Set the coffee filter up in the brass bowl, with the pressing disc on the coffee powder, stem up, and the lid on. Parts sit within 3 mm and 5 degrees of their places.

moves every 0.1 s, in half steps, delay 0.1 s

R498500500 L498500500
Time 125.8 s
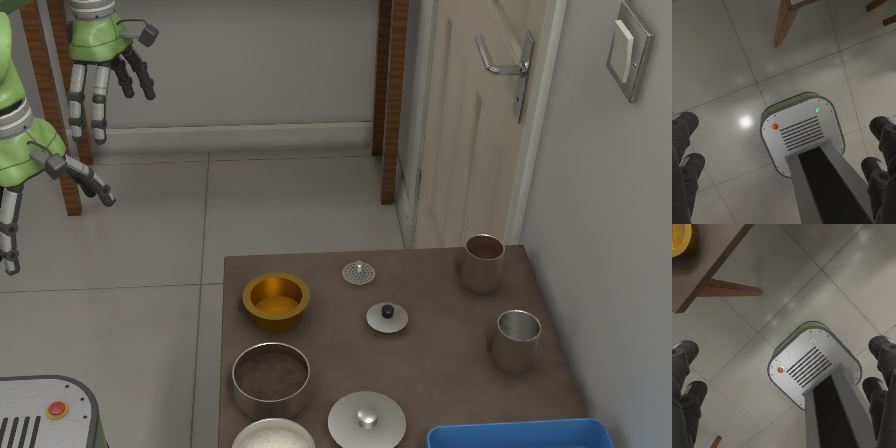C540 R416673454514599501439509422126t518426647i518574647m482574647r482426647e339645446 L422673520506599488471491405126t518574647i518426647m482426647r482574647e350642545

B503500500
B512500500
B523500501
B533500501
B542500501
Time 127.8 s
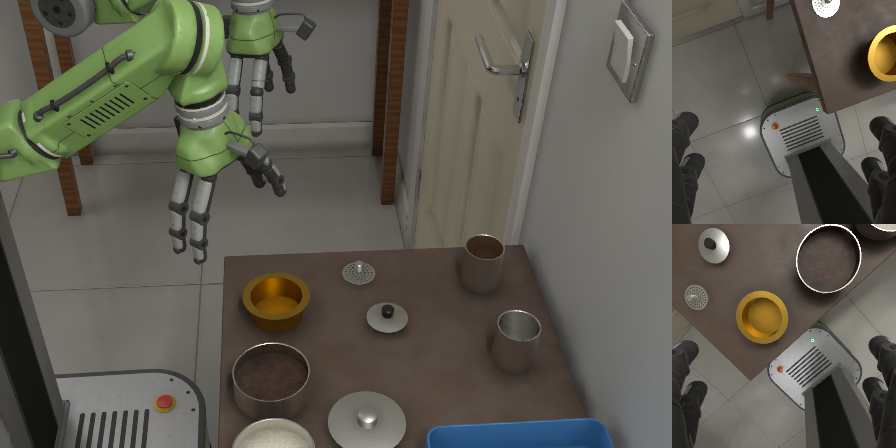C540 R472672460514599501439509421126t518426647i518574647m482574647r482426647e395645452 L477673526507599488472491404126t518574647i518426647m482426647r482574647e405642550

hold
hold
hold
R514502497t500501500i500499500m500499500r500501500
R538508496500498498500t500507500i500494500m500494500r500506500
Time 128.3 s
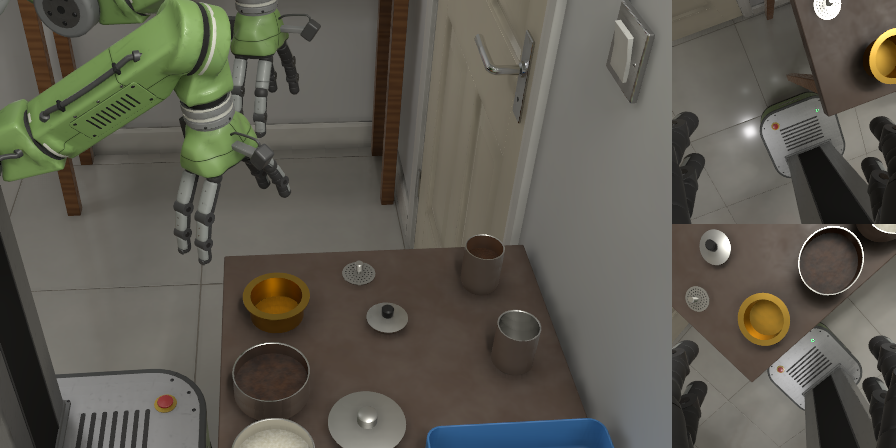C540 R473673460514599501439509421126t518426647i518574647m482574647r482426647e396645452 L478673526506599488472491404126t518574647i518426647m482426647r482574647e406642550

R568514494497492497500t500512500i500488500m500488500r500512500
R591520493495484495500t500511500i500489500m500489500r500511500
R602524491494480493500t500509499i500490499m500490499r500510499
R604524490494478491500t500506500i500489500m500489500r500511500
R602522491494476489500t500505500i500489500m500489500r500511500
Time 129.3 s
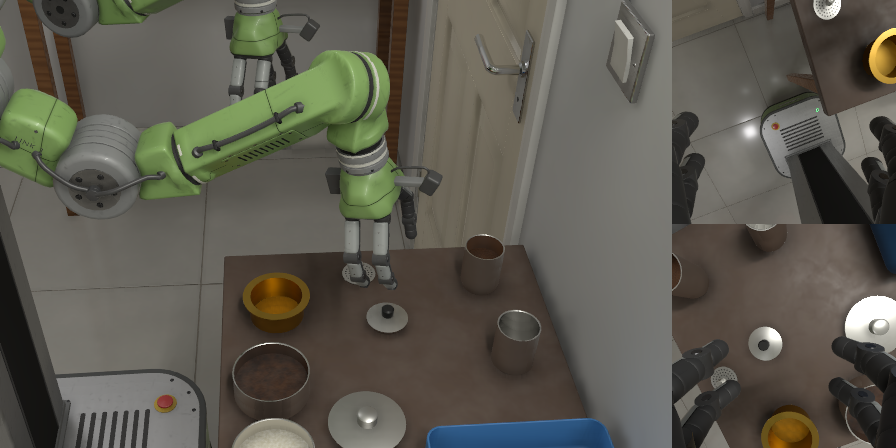C540 R525685456524597498472505404078t518451647i518545647m482545647r482455647e435650454 L478673526507599488472491404126t518574647i518426647m482426647r482574647e405642550

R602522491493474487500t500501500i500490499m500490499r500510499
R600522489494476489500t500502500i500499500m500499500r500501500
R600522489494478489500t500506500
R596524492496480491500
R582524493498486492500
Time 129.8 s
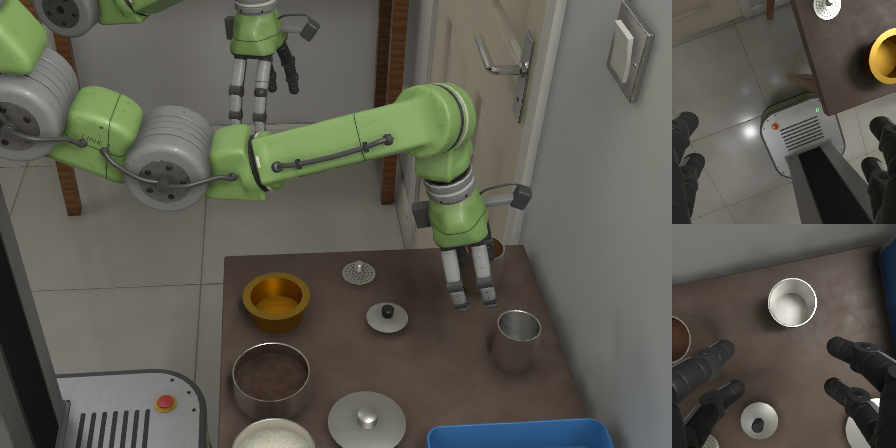C540 R553692453531595499494501400070t518455647i518542647m482542647r482458647e456646453 L478673526507599488472491404126t518574647i518426647m482426647r482574647e405642550

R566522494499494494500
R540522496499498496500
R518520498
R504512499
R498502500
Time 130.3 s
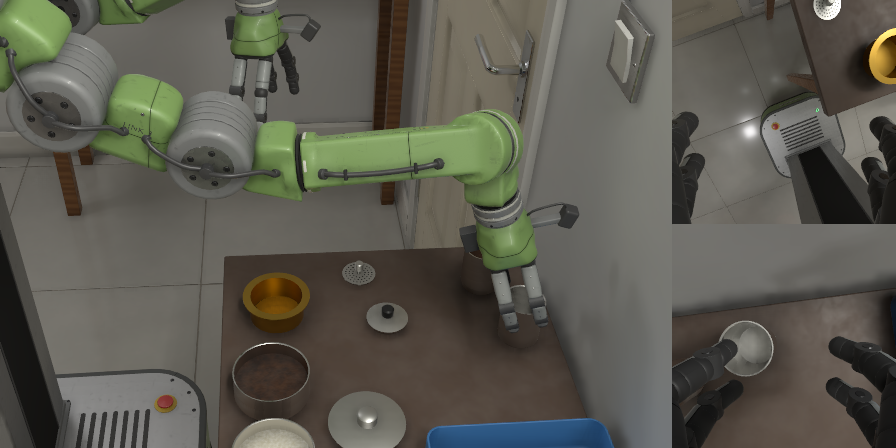C540 R567698452533594500499500400070t518457647i518543647m482543647r482457647e468640452 L478673526506599488472491404126t518574647i518426647m482426647r482574647e405642550

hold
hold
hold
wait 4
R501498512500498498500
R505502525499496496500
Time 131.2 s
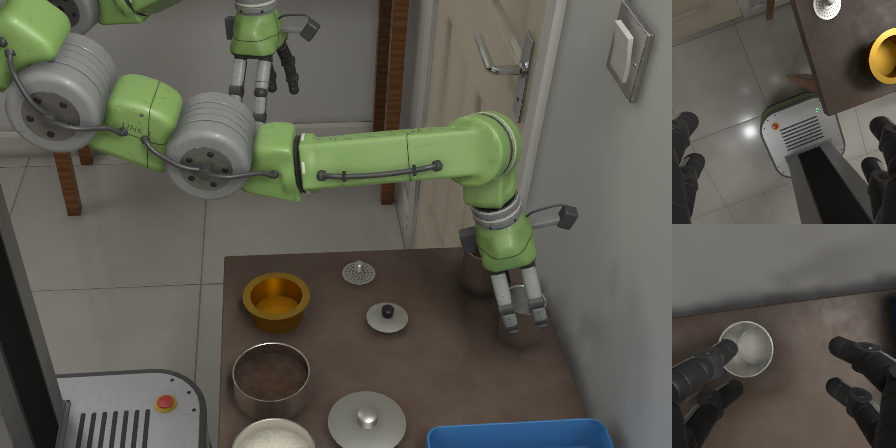C540 R567698452534594500499500400070t518457647i518543647m482543647r482457647e468641452 L478673526506599488472491404126t518574647i518426647m482426647r482574647e405642550

R509504535499494494500
R510506539500492492500
R507504533500494492500
R505502523501496496500
hold
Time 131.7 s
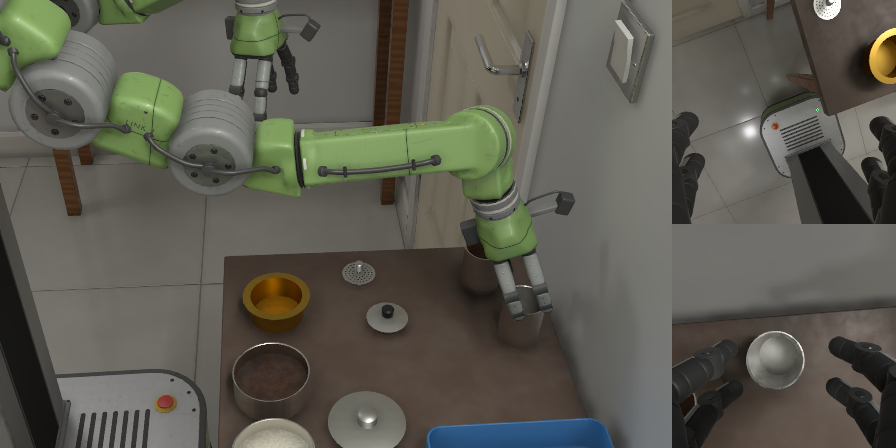C540 R570700460539592501504500400070t518457647i518543647m482543647r482457647e468642456 L478673526506599488472491404126t518574647i518426647m482426647r482574647e405642550

hold
hold
R498498500
R498500500t500503500i500497500m500497500r500503500
R498512500t500505500i500495500m500495500r500505500
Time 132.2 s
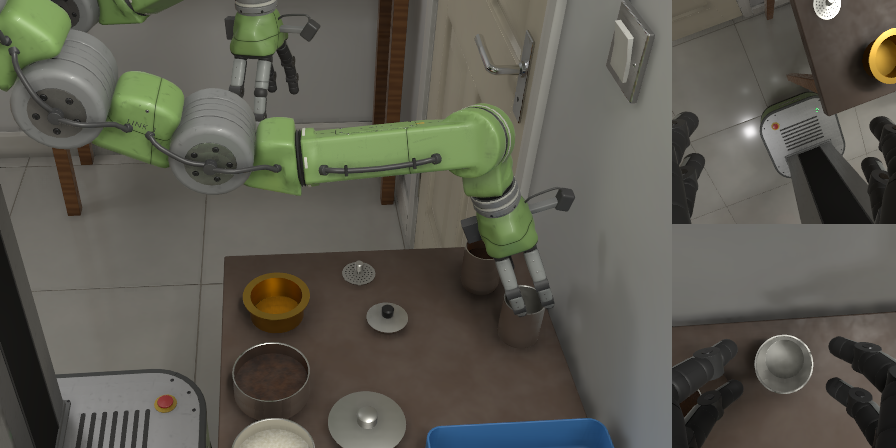C540 R570700461539592502505500400070t518457647i518543647m482543647r482457647e468641456 L478673526506599488472491404126t518574647i518426647m482426647r482574647e405642550

R498526500t500505500
R498536500t500501500i500498500m500498500r500502500
R498540500498500498500t500505499i500492499m500492499r500508499
R498532500t500502500i500497500m500497500r500503500
R498522500t500506499i500493499m500493499r500507499
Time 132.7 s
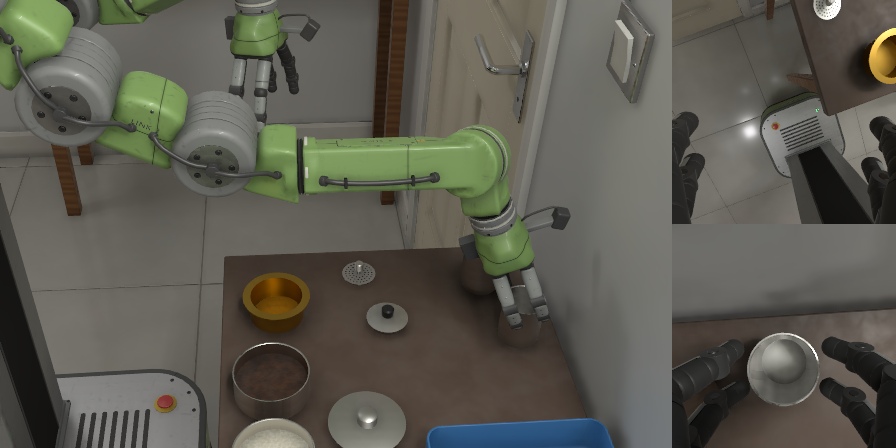C540 R570709462539592501505499400056t518463646i518535646m482535646r482465646e469643456 L478673526506599488472491404126t518574647i518426647m482426647r482574647e405642550

R498508500t500499500i500503500m500503500r500497500
R498500498i500503500m500503500
hold
hold
Rt500503500i500497500m500497500r500503500
Rt500505500i500495500m500495500r500505500
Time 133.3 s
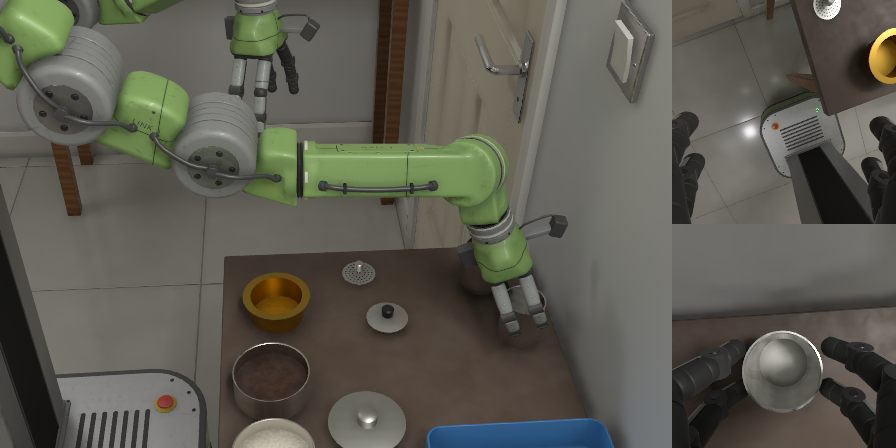C540 R570711461540592501505499400057t518463646i518536646m482536646r482463646e469643456 L478673526506599488472491404126t518574647i518426647m482426647r482574647e405642550

hold
Rt500505500i500495500m500495500r500505500
Rt500505500i500495500m500495500r500505500
Rt500499500i500500501m500495500r500505500
Rt500502500i500496500m500497500r500503500
Rt500506499i500491498m500492498r500508498
Rt500511498i500486496m500487497r500513497
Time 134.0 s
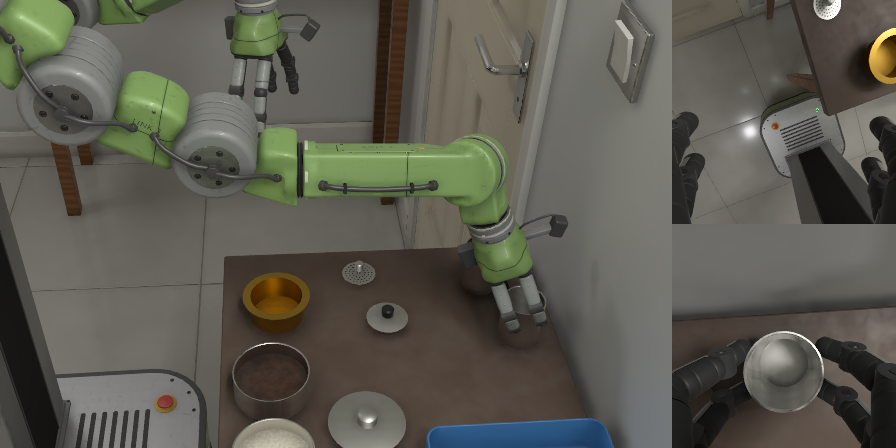C540 R570711461540592501505499400047t518468647i518531647m482531647r482469647e469643456 L478673526506599488472491404126t518574647i518426647m482426647r482574647e405642550

Rm500487497r500514497
Ri500487497r500513497
hold
R498496500
R498480500
R496460501
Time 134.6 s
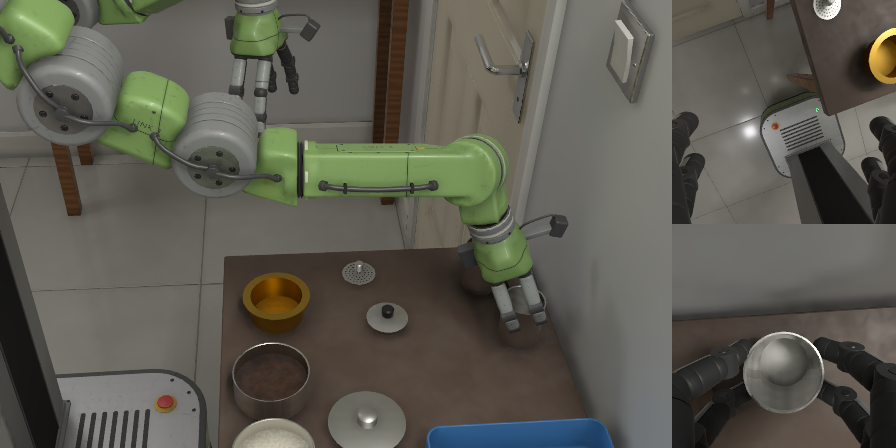C540 R570711461540592501505499400044t519470647i518530646m482530646r482470646e469643456 L478673526506599488472491404126t518574647i518426647m482426647r482574647e405642550

R486434503
R472418504500498500500
R448422505500496500500
R422442506500494502500
R404466508500494502500
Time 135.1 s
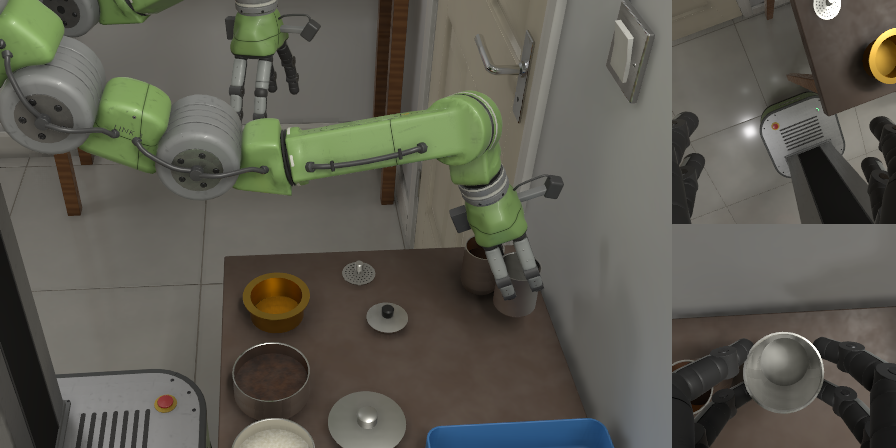C540 R564694462540591502506499400044t519470647i518530646m482530646r482470646e462645456 L478673526506599488472491404126t518574647i518426647m482426647r482574647e405642550

R397484507500494502500
R395496508501494504500
R396500510499494504500
R394502510498494502500
R394502510500494502500
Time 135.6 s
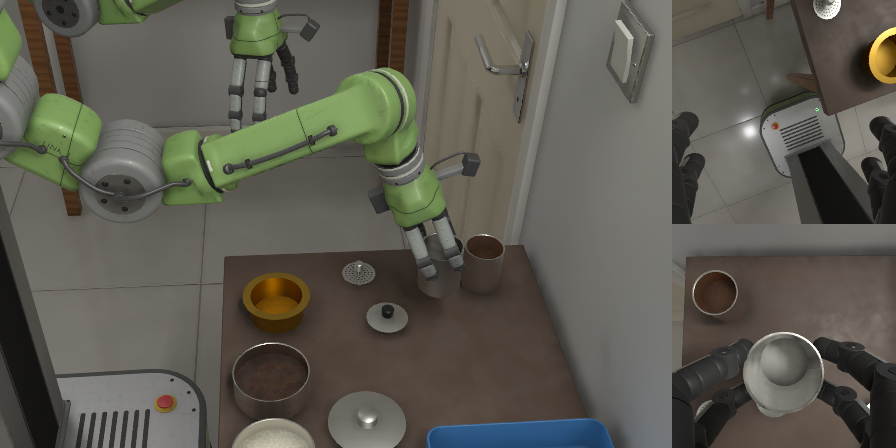C540 R537689464539592504512499401044t519470647i518530646m482530646r482470646e439653455 L478673526506599488472491404126t518574647i518426647m482426647r482574647e405642550

R394502510501494504500
R394500510501494504500
R394502510500494502500
R393502508498494502500
R395506508498494502500
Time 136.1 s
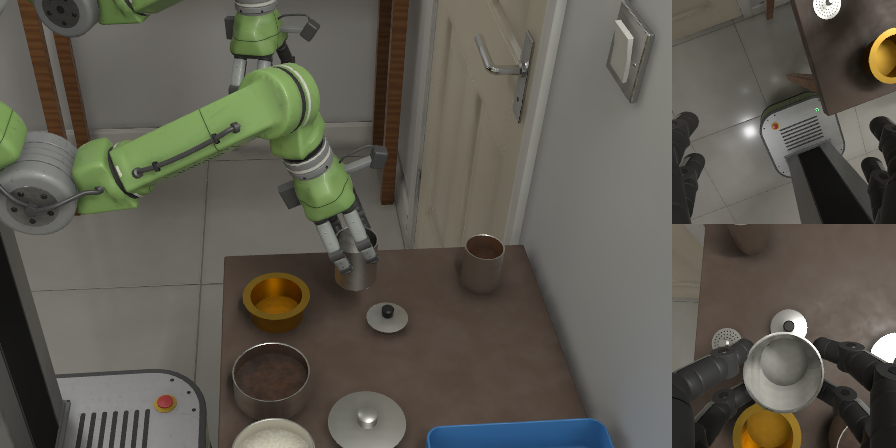C540 R509689466538592506517500402044t519470647i518530646m482530646r482470646e412657454 L478673526506599488472491404126t518574647i518426647m482426647r482574647e405642550

R404512508500496502500
R420520507500498502500
R440526505500498502500
R466530503
R486528503
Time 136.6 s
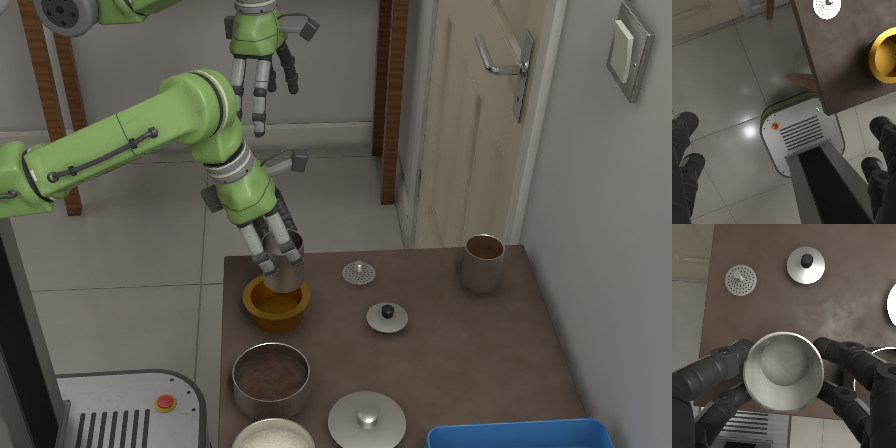C540 R485693468537592507521499402044t519470647i518530646m482530646r482470646e389655449 L478673526506599488472491404126t518574647i518426647m482426647r482574647e405642550

R496516501500500502500
hold
R500498500
hold
R498500500
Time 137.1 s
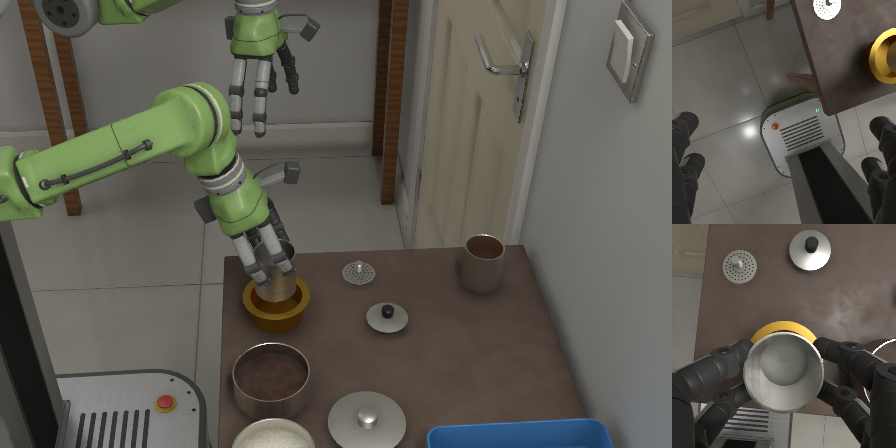C540 R484697468536593508521500402044t519470647i518530646m482530646r482470646e387656449 L478673526506599488472491404126t518574647i518426647m482426647r482574647e405642550

R498510500
R500522502
R500532502
R498538500500500498500
R498536498
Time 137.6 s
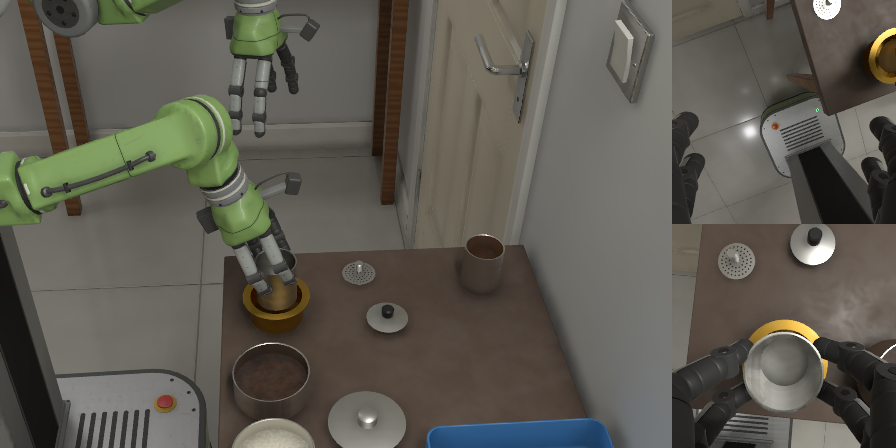C540 R484703469536593507521500402044t519470647i518530646m482530646r482470646e387656449 L478673526506599488472491404126t518574647i518426647m482426647r482574647e405642550

R498530500
R498522500
R498514500
R498508500
hold
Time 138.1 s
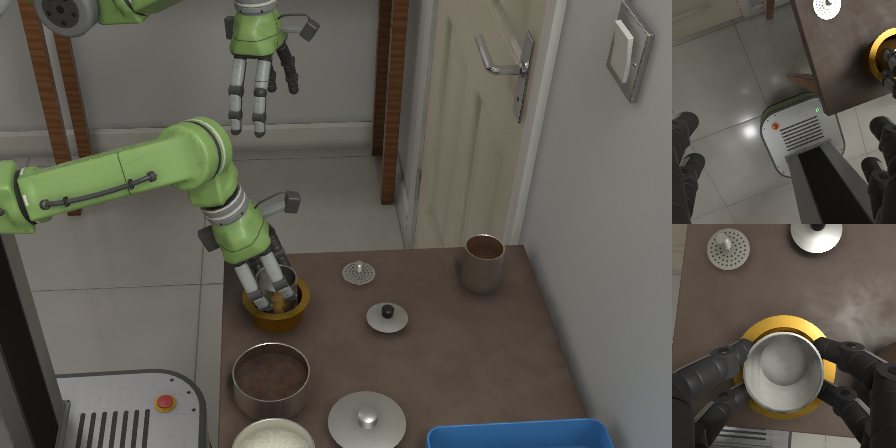C540 R484710468537593507521499402044t519470647i518530646m482530646r482470646e386658448 L478673526506599488472491404126t518574647i518426647m482426647r482574647e405642550

hold
Rt500507498i500491498m500491498r500509498
R500498498t500502499i500497499m500497499r500503499
Rt500499500i500501500m500501500r500499500
Rt500499500i500501500m500501500r500499500
R498498502t500498500i500501500m500502500r500498500
R498496502t500498500i500502500m500502500r500498500
R498482500t500494500i500506500m500506500r500494500
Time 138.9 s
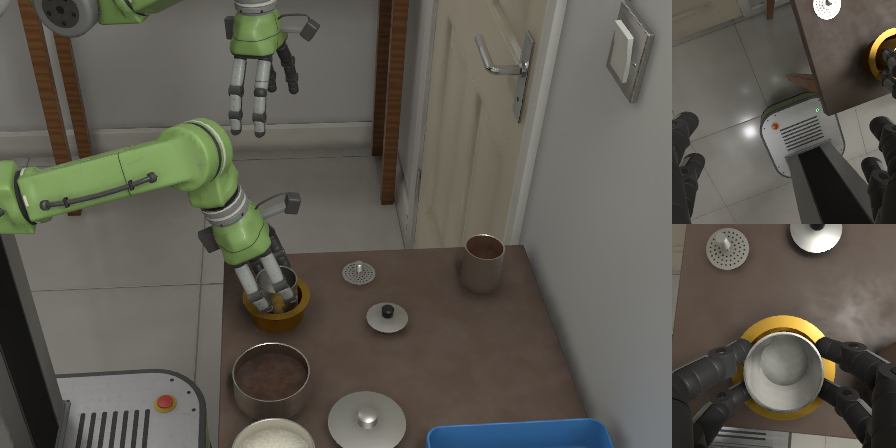C540 R484710468537593507521499402048t519468647i518532646m482532646r482468646e386658448 L478673526506599488472491404126t518574647i518426647m482426647r482574647e405642550

R502468502t500490500i500511500m500511500r500489500
R522456506r500491500
R543448511i500506500m500506500
R567458517498500502500
R586472521
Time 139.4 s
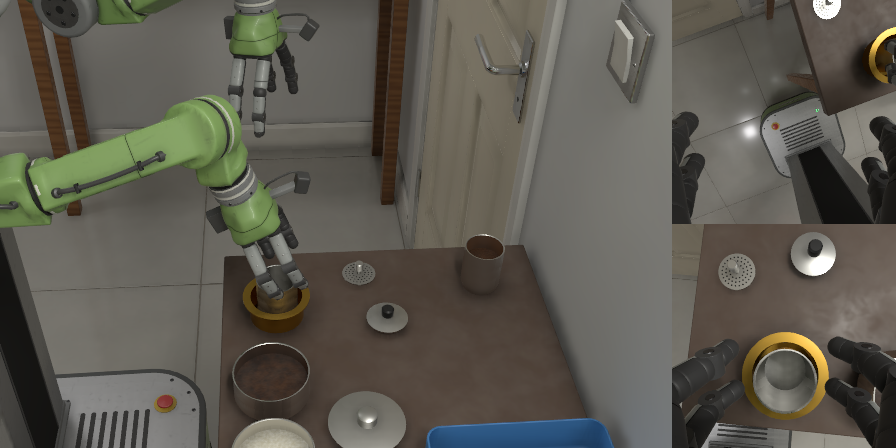C540 R489701470537593507521499402068t519458647i518542646m482542646r482458646e392658449 L478673526507599488472491404126t518574647i518426647m482426647r482574647e405642550

R595484523500498502500
R595492525500498502500
R595494525500500502500
R593494523500500502500
R593494523
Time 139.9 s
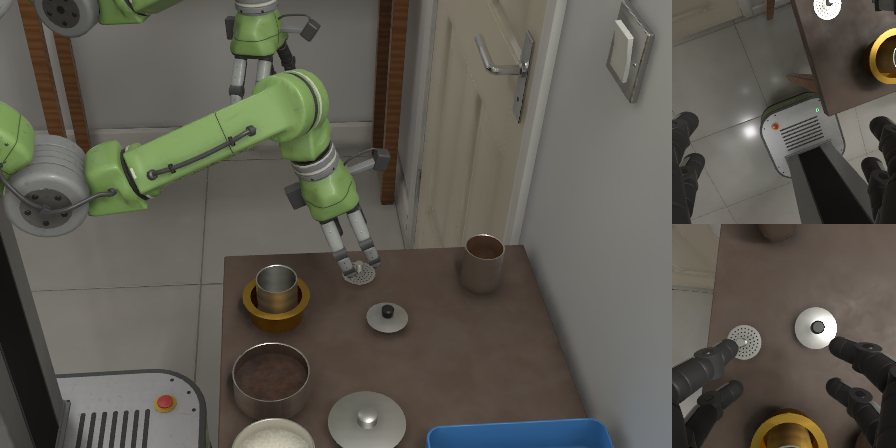C540 R514697476534594507522500402069t519458647i518543646m482543646r482458646e420658456 L478673526506599488472491404126t518574647i518426647m482426647r482574647e405642550

R593494523500500500500
R593494523500500502500
R593496523
R590498522
R584498521500498500500
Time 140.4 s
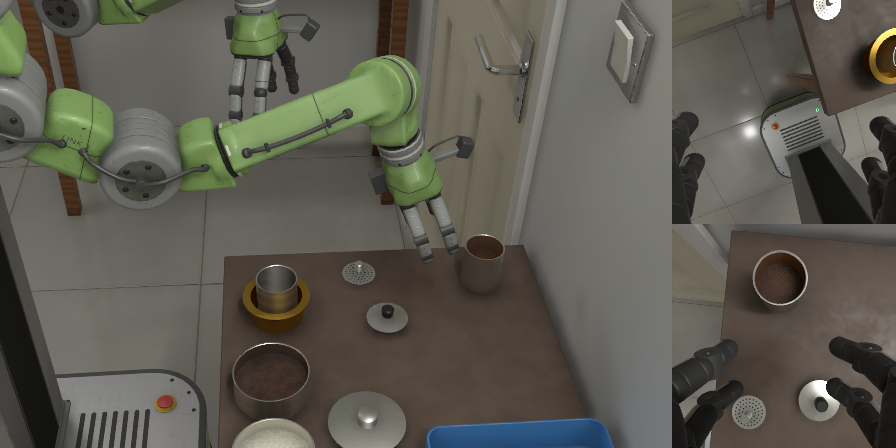C540 R541696483532595507522500402069t519458647i518543646m482543646r482458646e447651461 L478673526506599488472491404126t518574647i518426647m482426647r482574647e405642550

R569502518
R554506515
R533512509
R515516505
hold
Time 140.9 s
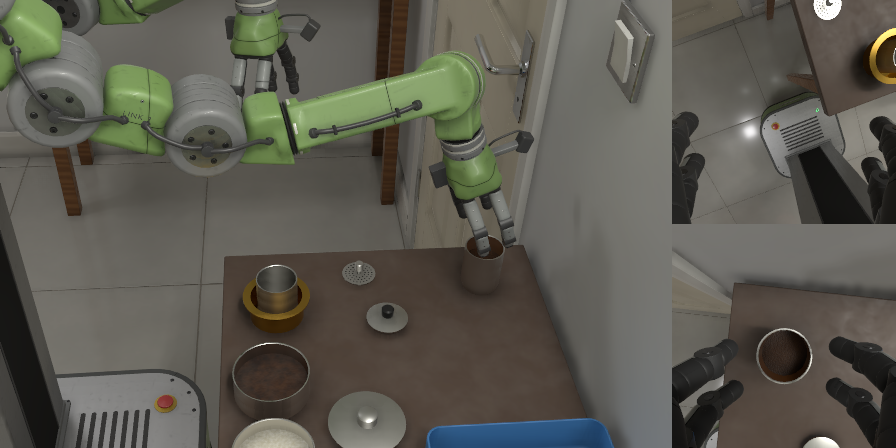C540 R559697487531595507523500403069t519457647i518543646m482543646r482458646e464642465 L478673526506599488472491404126t518574647i518426647m482426647r482574647e405642550

hold
R496500499
hold
hold
hold
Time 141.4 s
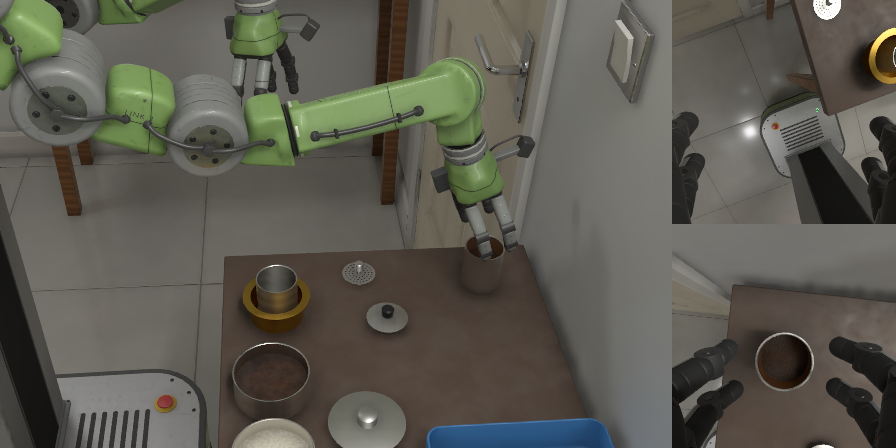C540 R559699487531595507523500403069t519457647i518543646m482543646r482458646e464642465 L478673526506599488472491404126t518574647i518426647m482426647r482574647e405642550

R498514500t500505500i500495500m500495500r500505500
R498530500500502500500
R498542500t500505500i500495500m500495500
R500542500t500504500i500494500m500494500r500506500
R498534498500500498500t500501500i500498500m500499500r500501500
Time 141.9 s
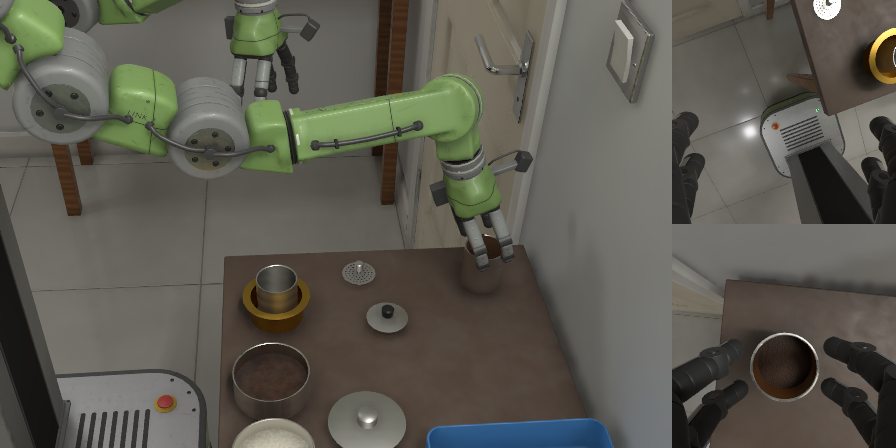C540 R559706487531595507522500402059t519463647i518538646m482538646r482462646e465643466 L478673526506599488472491404126t518574647i518426647m482426647r482574647e405642550

R498522498
R498512498i500501500
hold
hold
R498498500t500503500i500497500m500497500r500503500
Rt500505500i500495500m500495500r500505500
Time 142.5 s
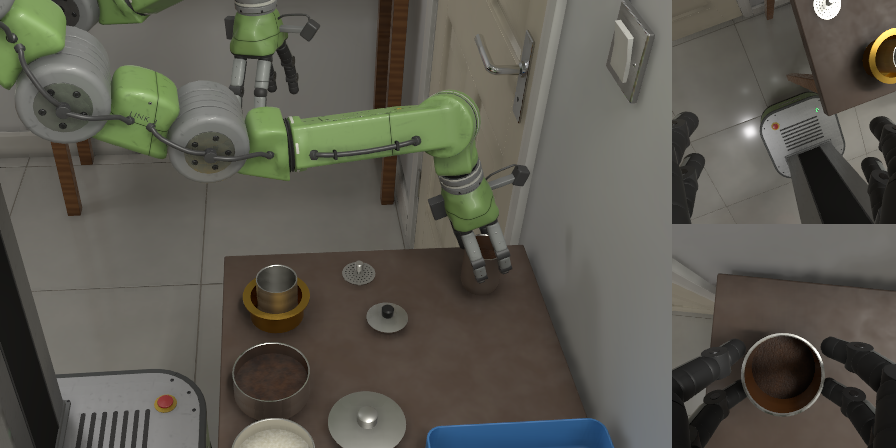C540 R560710487532595507522500402057t519463647i518536646m482537646r482463646e465645466 L478673526506599488472491404126t518574647i518426647m482426647r482574647e405642550

Rt500505500
Rt500505500i500495500m500495500r500505500
Rt500505500i500495500m500495500r500505500
Rt499500500i500495500m500495500r500505500
Rt500502499i500496499m500497499r500503499
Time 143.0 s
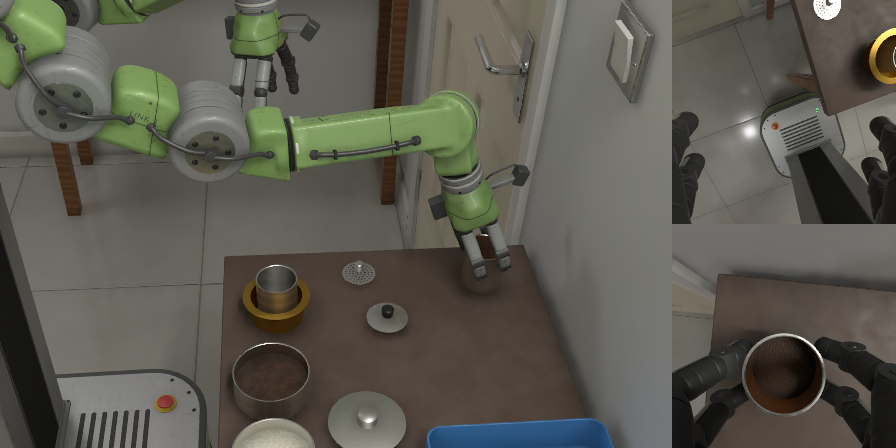C540 R560710487532595507522500402046t519469647i518531647m482531647r482469647e465645466 L478673526506599488472491404126t518574647i518426647m482426647r482574647e405642550

Rt500506498i500491498m500492498r500508498
Rt500511498i500487497m500487497r500513497
Rt500510498i500487497m500487497r500514497
hold
Rm500487497
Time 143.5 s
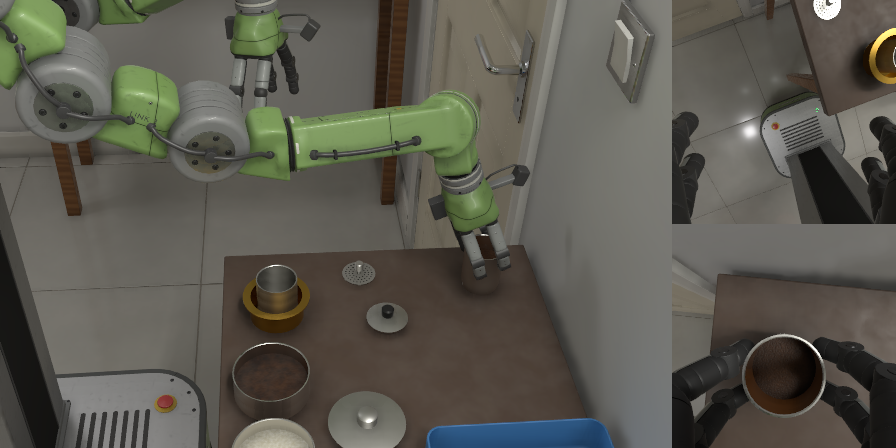C540 R560710487532595507522500402043t519471646i518530646m482530646r482470646e465645466 L478673526506599488472491404126t518574647i518426647m482426647r482574647e405642550

R498496500
R498480500
R496458499
R487434497
R474416493
R448420488
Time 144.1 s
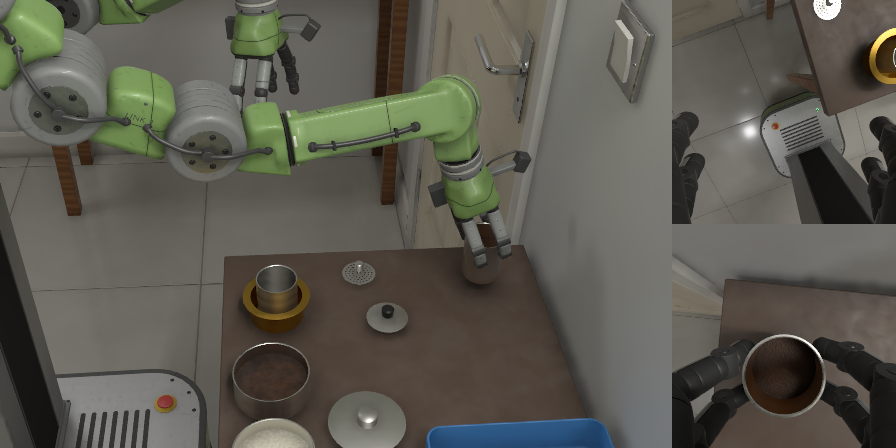C540 R559702487532594507522500402043t519471646i518530646m482530646r482470646e463644465 L478673526506599488472491404126t518574647i518426647m482426647r482574647e405642550

R424436481500502502500
R408460479
R401478476
R397490475
R397494475
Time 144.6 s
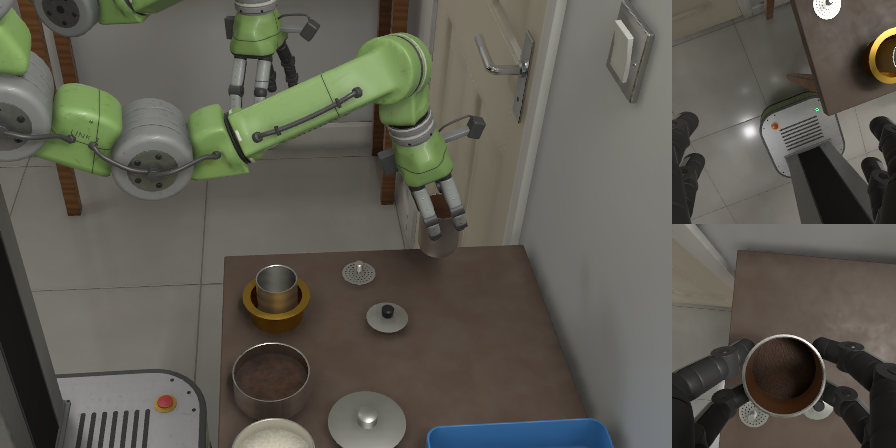C540 R538688482532594507521500402043t519471646i518530646m482530646r482470646e446650461 L478673526506599488472490404126t518574647i518426647m482426647r482574647e405642550

R397496475
R397494475499500504500
R395494475499502504500
R397496475
R399498476
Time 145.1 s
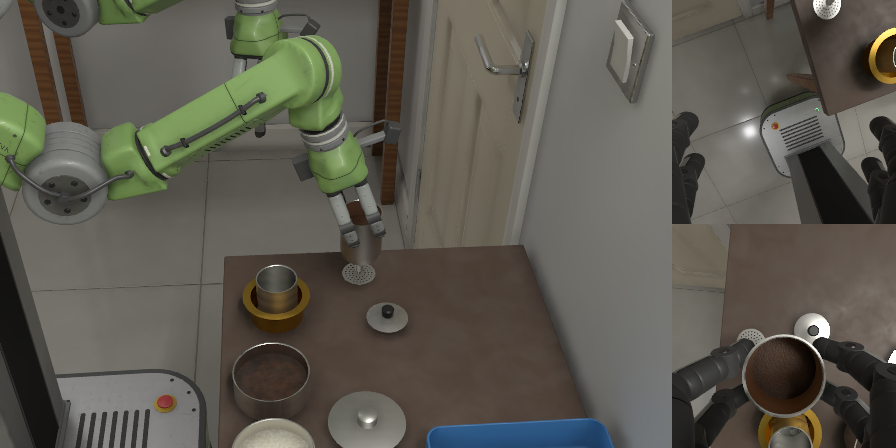C540 R511686475532595507521500402043t519471646i518530646m482530646r482470646e421654456 L478673526506599488472490404126t518574647i518426647m482426647r482574647e405642550

R403498478
R414502479
R431506484
R457512489
R476518495498500502500
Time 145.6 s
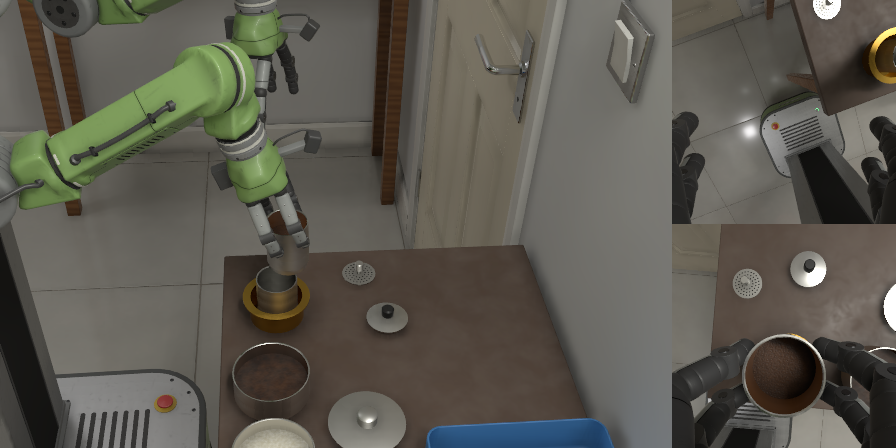C540 R487686469531595507520500402043t519471646i518530646m482530646r482470646e397654451 L478673526506599488472491404126t518574647i518426647m482426647r482574647e406642550

R489512498
hold
hold
hold
R498502500
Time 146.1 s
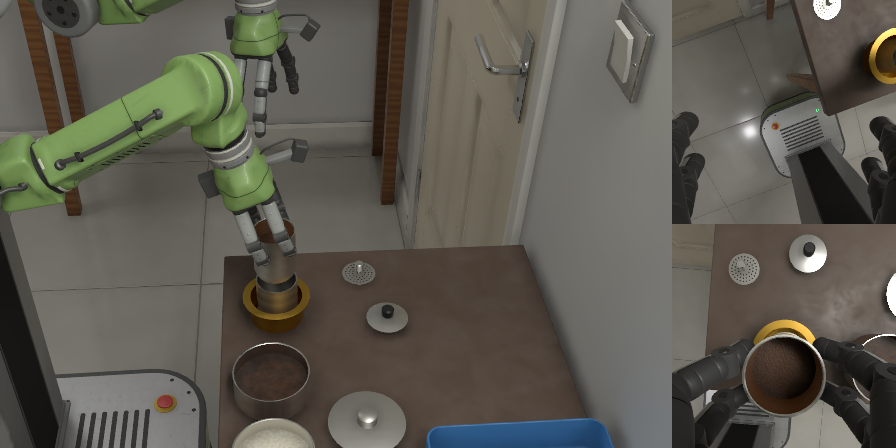C540 R484689469530595506520500402043t519471646i518530646m482530646r482470646e394654450 L478673526506599488472491404126t518574647i518426647m482426647r482574647e405642550

R498506500
R500508502
R500510502
R498510500
R498510498
